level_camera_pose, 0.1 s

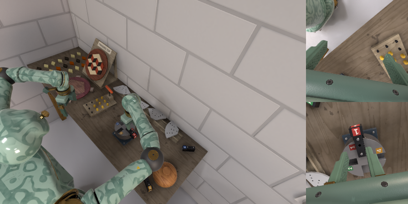R -37 836 545, 1 100 1, -70 1 -72, 34. L -392 800 626, -1 100 0, 11 0 99, 110. Base. Camera 992, 8 75 66, 99 -10 0
R491709386501600501430501428034 L402700407499600500511500599110 B500500500

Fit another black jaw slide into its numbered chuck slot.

B511504496
